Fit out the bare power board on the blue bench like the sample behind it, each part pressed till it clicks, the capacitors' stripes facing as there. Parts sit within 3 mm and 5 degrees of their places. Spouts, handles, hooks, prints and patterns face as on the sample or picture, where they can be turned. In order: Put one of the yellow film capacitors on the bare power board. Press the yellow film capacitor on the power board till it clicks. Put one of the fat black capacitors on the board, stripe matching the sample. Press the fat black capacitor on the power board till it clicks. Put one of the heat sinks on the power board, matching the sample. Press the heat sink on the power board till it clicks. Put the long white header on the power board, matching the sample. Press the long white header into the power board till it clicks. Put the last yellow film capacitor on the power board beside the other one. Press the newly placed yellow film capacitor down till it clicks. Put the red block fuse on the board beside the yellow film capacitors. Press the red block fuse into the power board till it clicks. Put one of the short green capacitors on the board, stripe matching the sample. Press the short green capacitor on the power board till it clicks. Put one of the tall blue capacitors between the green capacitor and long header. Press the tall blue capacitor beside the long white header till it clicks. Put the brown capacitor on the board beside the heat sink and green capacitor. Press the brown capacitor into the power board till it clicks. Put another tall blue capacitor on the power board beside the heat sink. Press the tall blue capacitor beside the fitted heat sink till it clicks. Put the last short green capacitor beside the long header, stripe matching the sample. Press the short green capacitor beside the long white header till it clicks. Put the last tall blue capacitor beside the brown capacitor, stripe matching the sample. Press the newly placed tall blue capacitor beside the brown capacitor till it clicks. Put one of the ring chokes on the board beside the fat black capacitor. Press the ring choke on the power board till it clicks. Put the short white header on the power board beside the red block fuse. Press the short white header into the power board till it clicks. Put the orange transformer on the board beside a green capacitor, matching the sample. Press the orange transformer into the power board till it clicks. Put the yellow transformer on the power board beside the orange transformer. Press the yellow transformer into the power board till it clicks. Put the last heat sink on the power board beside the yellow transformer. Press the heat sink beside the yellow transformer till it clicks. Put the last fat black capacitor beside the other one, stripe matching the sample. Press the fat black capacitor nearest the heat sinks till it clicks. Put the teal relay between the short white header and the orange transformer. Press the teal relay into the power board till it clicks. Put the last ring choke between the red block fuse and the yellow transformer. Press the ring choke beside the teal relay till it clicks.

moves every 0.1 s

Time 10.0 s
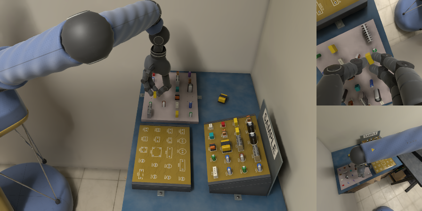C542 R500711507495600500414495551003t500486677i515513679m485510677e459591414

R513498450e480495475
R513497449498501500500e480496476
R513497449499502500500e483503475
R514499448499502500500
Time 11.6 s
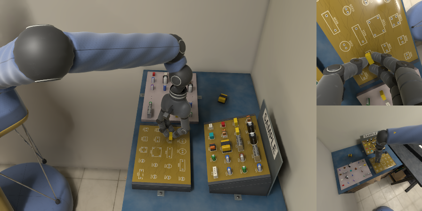C542 R514716456493600499416494554003t500486677i515513679m485510677e440588393

R498503501
R497507501501500499500
R497505501
R498500500
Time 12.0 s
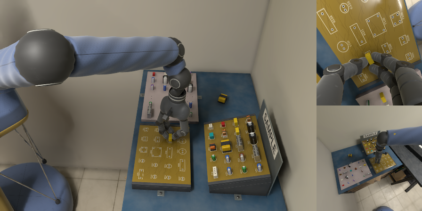C542 R514719456493600499416495554003t500486677i515513679m485510677e440590392

R498500500
R498502500
R499502500500497500500
R499500500500494500500
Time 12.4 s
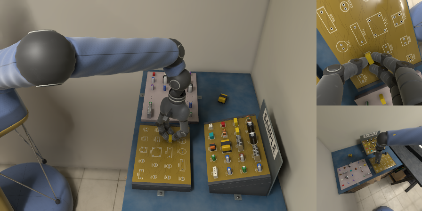C542 R514720456493600499415494552003t500486677i515513679m485510677e441590392

hold
hold
R498499500t500502499i500497499
Rt500501500i500499500
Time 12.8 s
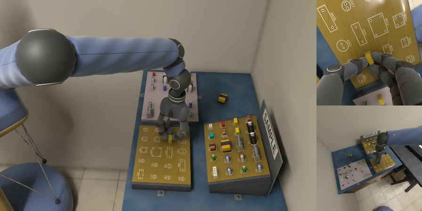C542 R514720456493600499414495550003t500486677i515513679m485510677e441590392

Rt500499500i500501500m500501500
Rt500498500i500502500m500503500
Rt500496500i500504500m500504500
Rt500496500i500504500m500504500
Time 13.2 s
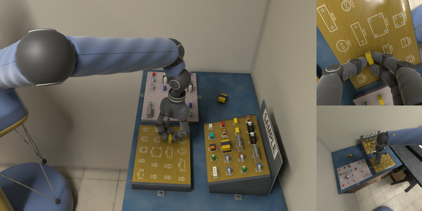C542 R514720456493600499414495550007t500484677i515516679m485512677e441590392

Rm500503500
Ri500501500m500503501
R499497500i500499500
R499493500i500499499
R498489500m500501500
